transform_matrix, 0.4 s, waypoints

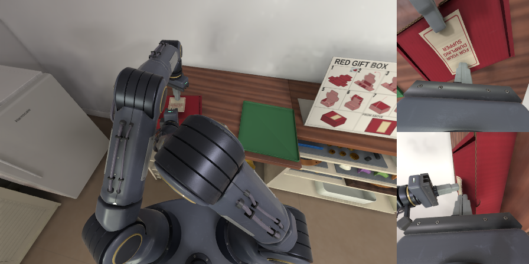R 508 102 897, 94 0 -34, -34 0 -94, 0. L 607 101 890, 0 0 -100, 50 86 0, 0. Base. Head 0 55. Camera 44 1 1408, 57 0 -82, 0 -100 0
right matrix: 0.000 -0.342 0.940 0.508 -1.000 0.000 0.000 0.102 0.000 -0.940 -0.342 0.897; gripper: 0.000
left matrix: -0.864 0.504 0.004 0.607 0.504 0.864 0.001 0.101 -0.003 0.002 -1.000 0.890; gripper: 0.000
base: 0.000 0.000 0.000
head: 0.002 0.960

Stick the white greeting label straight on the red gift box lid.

right matrix: 0.002 -0.343 0.939 0.506 -1.000 0.001 0.003 0.102 -0.002 -0.939 -0.343 0.898; gripper: 0.012
left matrix: -0.863 0.505 0.001 0.607 0.505 0.863 -0.001 0.101 -0.001 0.000 -1.000 0.887
